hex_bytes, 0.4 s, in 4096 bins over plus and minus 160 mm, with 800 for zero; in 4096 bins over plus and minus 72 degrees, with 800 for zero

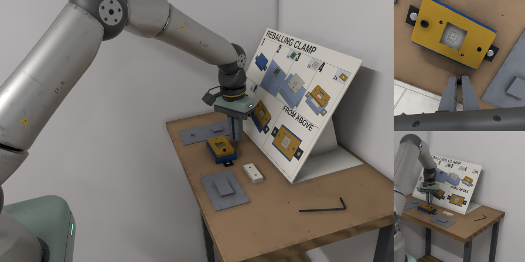R 60 458 805, 0 100 0, -71 0 71, 8. Camera 482, -5 47 88, 99 11 0

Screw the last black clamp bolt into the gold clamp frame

82280A6887FF7FF720F01
